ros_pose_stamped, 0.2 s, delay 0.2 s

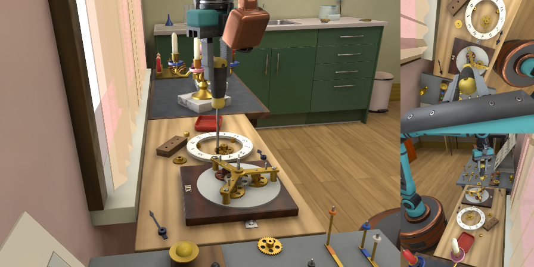R 687 247 266, 0 0 -100, -65 -76 0, 31. Camera 548 897 417, 24 -89 -39, -97 -25 -3
pose: {position: {x: 0.6870, y: 0.2466, z: 0.2662}, orientation: {x: 0.938, y: -0.346, z: 0.000, w: 0.001}}
gripper: {position: 0.0309}

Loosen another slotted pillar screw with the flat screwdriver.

pose: {position: {x: 0.6725, y: 0.2888, z: 0.2672}, orientation: {x: 0.701, y: -0.713, z: 0.001, w: 0.003}}
gripper: {position: 0.0216}
